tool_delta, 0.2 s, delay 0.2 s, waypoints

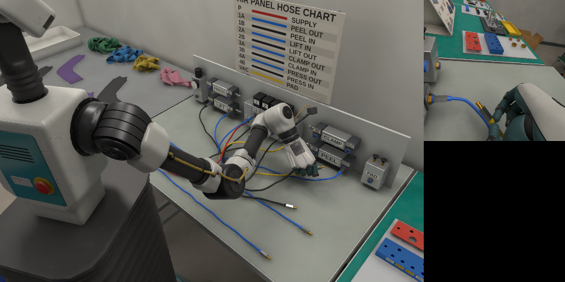R 272 802 795, 33 94 8, 23 0 -97, 0, tips 17 38 107, 19 55 108, 7 45 62, -10 44 56, -22 42 50. Base. Camera 854, -5 63 78, 100 7 0

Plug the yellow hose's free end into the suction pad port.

R499499500500500500500t502513492i502489493m500499500r500499500l501499501 B489476530
